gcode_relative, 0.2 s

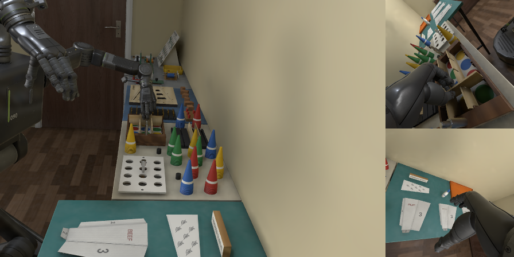R 400 -320 435, 0 0 -100, 99 -15 0, 96, tips 15 -12 123, 21 106 124, 4 106 125, -13 107 122, -28 104 102. L 377 528 68, 14 -2 -99, -31 95 -6, 0, tips 13 -40 124, 23 -53 125, 5 -54 125, -10 -43 56, -22 -42 51. Base. Camera 819 -1018 680, -12 92 -38, 98 17 10

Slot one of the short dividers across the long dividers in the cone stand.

T2 G91 G1 X0.1 Y0.2 Z-6.4
T2 M100 (thumb) 0.1 2.3 1.4
T2 M100 (index) 0.1 -1.0 0.7
